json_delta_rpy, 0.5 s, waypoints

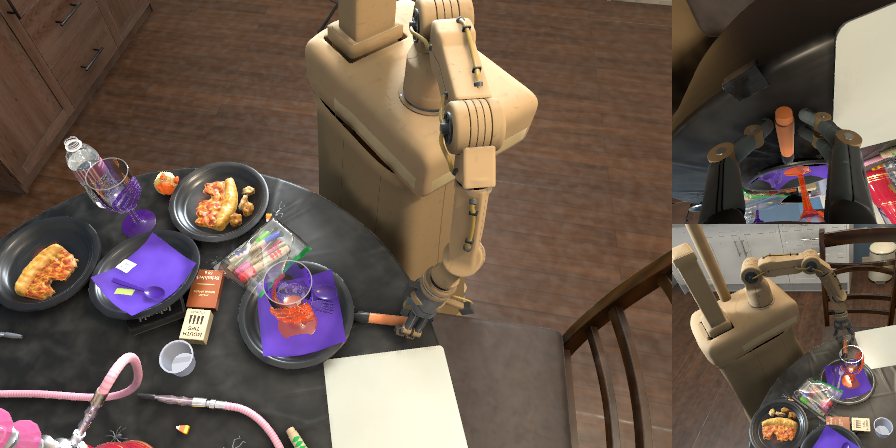R 320 -234 16, -12 -33 -94, 74 -66 13, 25, tips 0 -18 121, 10 21 123, -10 21 123. Camera 582 -533 923, -48 28 -83, 55 84 -3

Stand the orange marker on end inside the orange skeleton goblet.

{"arm": {"position": {"x": -0.5, "y": 0.8, "z": -2.1}, "rotation": {"roll": -0.1, "pitch": -0.1, "yaw": 0.0}, "grip": 0.13, "thumb": {"thumb_x": 0.0, "thumb_y": 4.3, "thumb_z": 1.4}, "index": {"index_x": 0.0, "index_y": -7.9, "index_z": -0.1}, "middle": {"middle_x": 0.0, "middle_y": -7.3, "middle_z": 0.0}}}
